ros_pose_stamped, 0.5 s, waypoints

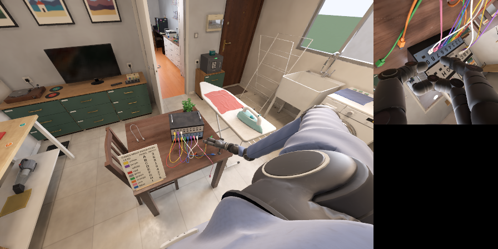R 649 -587 863, 91 30 -29, -5 78 63, 4, tips 0 -30 170, 15 19 178, -15 -25 119. Base. Camera 123 -55 1738, 61 -39 -69, -54 -84 0
pose: {position: {x: 0.6494, y: -0.5866, z: 0.8631}, orientation: {x: 0.159, y: 0.788, z: 0.294, w: 0.517}}
gripper: {position: 0.0038}
thumb: {thumb_x: 0.0000, thumb_y: -0.0295, thumb_z: 0.1695}
index: {index_x: 0.0152, index_y: 0.0189, index_z: 0.1776}
middle: {middle_x: -0.0152, middle_y: -0.0252, middle_z: 0.1188}
base: {forward: 0.0000, left: 0.0000, turn_left: 0.000}

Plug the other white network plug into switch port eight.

pose: {position: {x: 0.6549, y: -0.5645, z: 0.8365}, orientation: {x: 0.535, y: 0.627, z: 0.471, w: 0.315}}
gripper: {position: 0.0041}
thumb: {thumb_x: 0.0000, thumb_y: -0.0299, thumb_z: 0.1696}
index: {index_x: 0.0152, index_y: 0.0194, index_z: 0.1774}
middle: {middle_x: -0.0152, middle_y: -0.0253, middle_z: 0.1186}
